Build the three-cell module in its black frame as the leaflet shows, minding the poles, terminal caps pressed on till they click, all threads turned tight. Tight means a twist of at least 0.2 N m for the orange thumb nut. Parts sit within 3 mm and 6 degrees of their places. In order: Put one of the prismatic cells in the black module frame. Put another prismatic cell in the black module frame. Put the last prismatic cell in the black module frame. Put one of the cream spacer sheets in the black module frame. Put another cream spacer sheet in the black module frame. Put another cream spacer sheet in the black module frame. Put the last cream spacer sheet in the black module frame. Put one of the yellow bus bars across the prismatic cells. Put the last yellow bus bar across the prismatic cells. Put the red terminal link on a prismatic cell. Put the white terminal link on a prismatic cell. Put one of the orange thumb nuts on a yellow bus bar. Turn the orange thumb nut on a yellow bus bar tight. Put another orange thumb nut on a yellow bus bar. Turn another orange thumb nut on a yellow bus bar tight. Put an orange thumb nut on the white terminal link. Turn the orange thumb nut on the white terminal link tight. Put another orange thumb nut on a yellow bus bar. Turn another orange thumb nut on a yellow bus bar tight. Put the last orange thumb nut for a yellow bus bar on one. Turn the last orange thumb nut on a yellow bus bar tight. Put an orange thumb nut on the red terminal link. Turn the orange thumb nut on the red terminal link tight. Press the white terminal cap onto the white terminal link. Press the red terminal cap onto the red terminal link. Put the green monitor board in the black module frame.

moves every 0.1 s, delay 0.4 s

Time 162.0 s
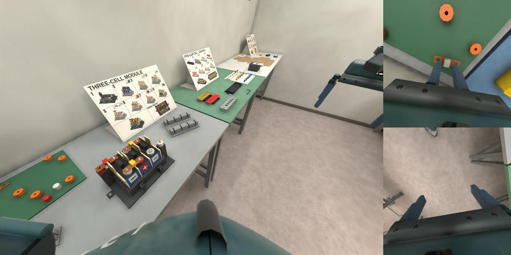C541 R609551324500600500438501579110e629520256 L321616301500600500470500405027e368543244

hold
hold
hold
hold
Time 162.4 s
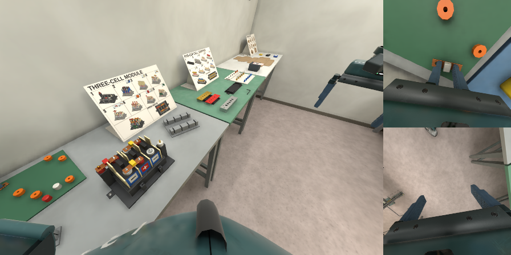C541 R609551324500600500438501579110e629520256 L321620301500600500469500405027e368543246

L501498501
L507485502
L515472503500501500500
L532470507500502500500
L548477511500503500500
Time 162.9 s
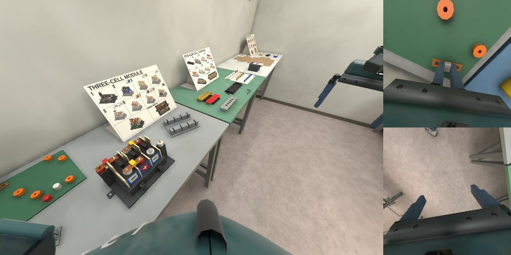C541 R609551324500600500438501579110e629520256 L321620301500600500469500405015e368543246

L558482514500504500500e501506483
L560483514500504499500e501505489
L561483514500504499500e501504495
L560484514499504499500
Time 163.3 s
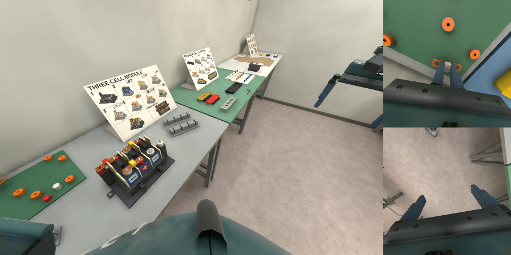C541 R609551324500600500438501579110e629520256 L328611303500600500468500405015e368544239

L560484514499504499500
L562484514500504499500
L562484514500504499500
L561484514500504499500
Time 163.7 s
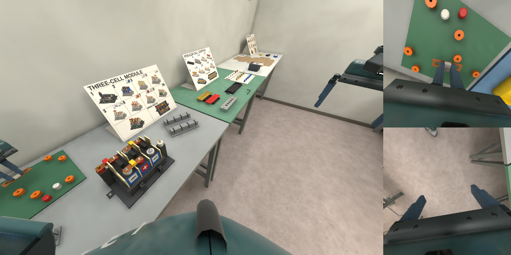C541 R609551324500600500438501579110e629520256 L352604308499600501462500407015e368546234

L561484515500504499500
L560484514499504498500
L561484514499504499500
L560484514500504499500
